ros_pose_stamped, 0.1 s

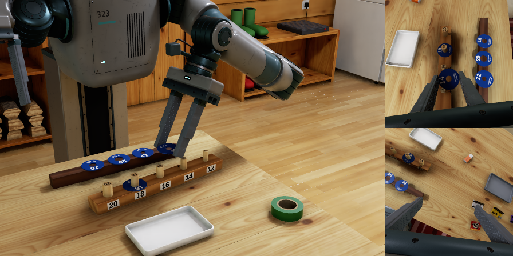R 399 -452 204, 43 -6 -90, 19 -97 15, 128. L 542 -142 75, 6 -48 -87, -99 -13 0, 49. Camera 1315 -697 534, -72 57 -40, 62 78 1
right_pose: {position: {x: 0.3985, y: -0.4517, z: 0.2036}, orientation: {x: 0.969, y: 0.110, z: 0.215, w: 0.054}}
right_gripper: {position: 0.1280}
left_pose: {position: {x: 0.5421, y: -0.1419, z: 0.0754}, orientation: {x: 0.727, y: -0.639, z: 0.188, w: 0.168}}
left_gripper: {position: 0.0486}

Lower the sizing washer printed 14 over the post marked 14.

right_pose: {position: {x: 0.3984, y: -0.4519, z: 0.2035}, orientation: {x: 0.969, y: 0.110, z: 0.216, w: 0.055}}
left_pose: {position: {x: 0.5582, y: -0.1164, z: 0.0637}, orientation: {x: 0.731, y: -0.635, z: 0.190, w: 0.163}}
left_gripper: {position: 0.0405}
